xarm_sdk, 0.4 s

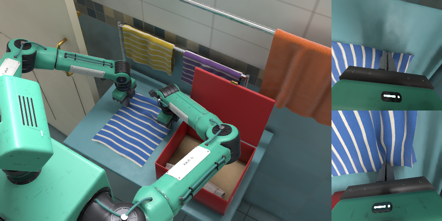R 626 -28 14, 0 1 -100, 100 0 0, 2. L 626 192 14, 0 0 -100, 100 1 0, 2. Base. Camera -87 -480 1328, 48 31 -82, 53 -85 -1
right.set_servo_cartesian([626.1, -28.0, 13.6, -180.0, -0.7, 89.9])
right.set_gripper_position(18)
left.set_servo_cartesian([625.8, 192.2, 13.6, -179.9, -0.1, 90.3])
left.set_gripper_position(19)
base.move(0.0, 0.0, 0.0)

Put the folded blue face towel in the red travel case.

right.set_servo_cartesian([624.0, -28.1, 26.2, -180.5, -0.3, 89.9])
right.set_gripper_position(0)
left.set_servo_cartesian([622.5, 192.8, 24.6, -180.1, -0.2, 90.1])
left.set_gripper_position(0)
